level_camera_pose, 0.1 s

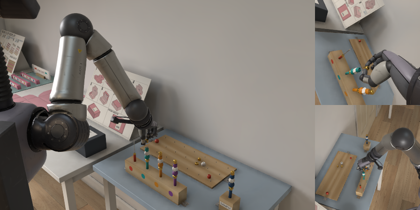R -45 604 1004, 0 100 0, 38 0 92, 3, tips 14 26 90, 15 48 92, 5 36 59, -8 34 53. Base. Camera 764, -1 41 91, 100 1 0
R489651501500600500538500592003t500500500i500500500m500500500r500500500 B500500500

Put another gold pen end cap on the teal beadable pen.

R488654501500600500538500592001t500502499i500498499
